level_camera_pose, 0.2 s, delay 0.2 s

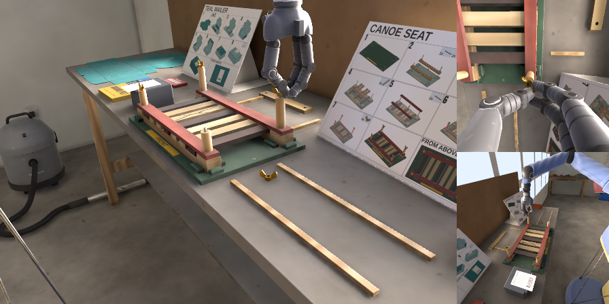R 114 272 875, -1 100 0, 89 1 46, 0, tips 0 -8 175, 15 7 178, -15 3 175. Base. Camera 1244, -3 43 90, 100 8 0
R529568469499600500589501546000t500500500i500500500m500500500 B500500500

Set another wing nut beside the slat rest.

R529568472500600500530500596000t500514494i500486494m500493497
